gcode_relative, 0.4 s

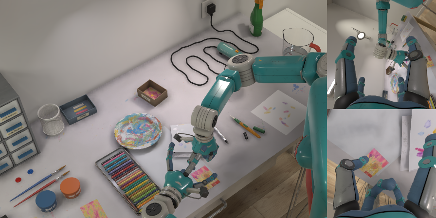R 445 -107 60, 0 1 -100, -73 -68 -1, 65, tips 0 -45 123, 98 0 107, 0 33 123, 17 0 79. L 461 76 294, -33 -94 -7, -84 33 -42, 126, tips 0 73 123, 73 0 123, 0 -73 123, -73 0 123. Camera 362 917 1403, 14 -68 -72, -99 -14 -6

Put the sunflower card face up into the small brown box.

T1 G91 G1 X3.1 Y0.8 Z-6.7 A0.0 B0.0 C0.0 S64.4
